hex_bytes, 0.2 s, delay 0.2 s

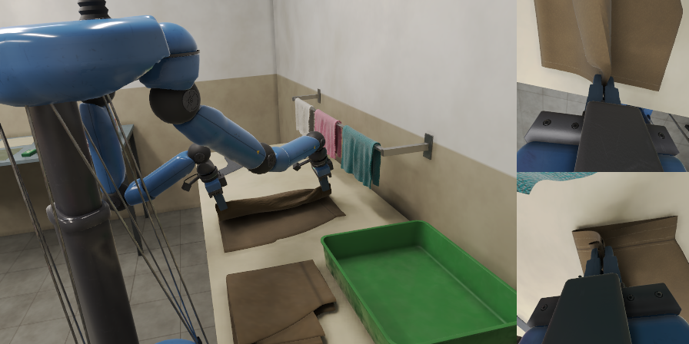R 221 618 1390, 20 94 27, 20 23 -95, 8. L -172 591 1223, 23 96 16, 20 12 -97, 7. Base. Camera 702, -3 36 93, 100 7 0

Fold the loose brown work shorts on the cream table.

80486682085F80481AF318088A084E82C7CE7FFEAD800800800
